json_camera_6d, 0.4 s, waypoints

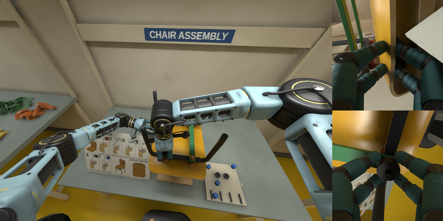R -9 172 461, 0 72 69, 11 69 -72, 17, tips 19 -16 131, 19 17 131, -19 16 131, -19 -16 131. L -48 111 637, 97 26 -2, -15 63 77, 1, tips 18 10 130, 19 -7 130, -19 -7 131, -19 11 130. Base. Camera 1502, 0 -72 -70
{"right": {"position": [-0.009, 0.172, 0.461], "rotation": [0.994, -0.080, 0.081, 0.114, 0.689, -0.716], "gripper": 0.017, "thumb": [0.019, -0.016, 0.131], "index": [0.019, 0.017, 0.131], "middle": [-0.019, 0.016, 0.131], "ring": [-0.019, -0.016, 0.131]}, "left": {"position": [-0.048, 0.111, 0.637], "rotation": [-0.208, 0.737, -0.643, -0.151, 0.625, 0.766], "gripper": 0.001, "thumb": [0.018, 0.010, 0.130], "index": [0.019, -0.007, 0.130], "middle": [-0.019, -0.007, 0.131], "ring": [-0.019, 0.011, 0.130]}, "base": [0.000, 0.000, 0.000]}

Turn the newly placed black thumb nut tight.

{"right": {"position": [-0.008, 0.172, 0.461], "rotation": [0.884, -0.326, 0.334, 0.467, 0.614, -0.636], "gripper": 0.000, "thumb": [0.019, -0.006, 0.129], "index": [0.019, 0.004, 0.128], "middle": [-0.019, 0.004, 0.128], "ring": [-0.019, -0.003, 0.128]}, "left": {"position": [-0.049, 0.111, 0.637], "rotation": [-0.208, 0.740, -0.640, -0.158, 0.620, 0.768], "gripper": 0.000, "thumb": [0.018, -0.016, 0.114], "index": [0.020, 0.024, 0.110], "middle": [-0.018, 0.027, 0.107], "ring": [-0.018, -0.030, 0.092]}, "base": [0.000, 0.000, 0.000]}
